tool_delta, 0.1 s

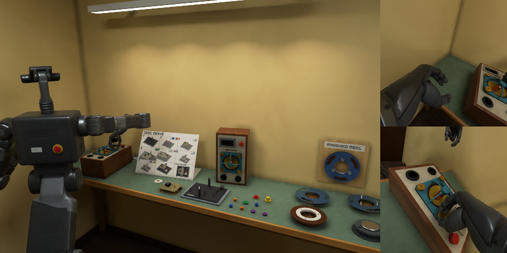R -544 681 1980, 1 100 0, -100 1 -1, 14, tips 14 33 123, 24 61 125, 6 63 125, -10 40 62, -21 39 56. L -887 614 1844, 64 71 30, 42 0 -91, 29, tips 15 -25 124, 24 -68 125, 6 -69 126, -10 -40 66, -21 -39 60. Base. Camera 836, -1 26 96, 100 2 0

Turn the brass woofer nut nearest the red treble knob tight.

R500499499500499545486t502512496i498492498m500492497r500500497l501501498 L500500500500500500501t500501500m500500500r500500499l500500500 B500500500
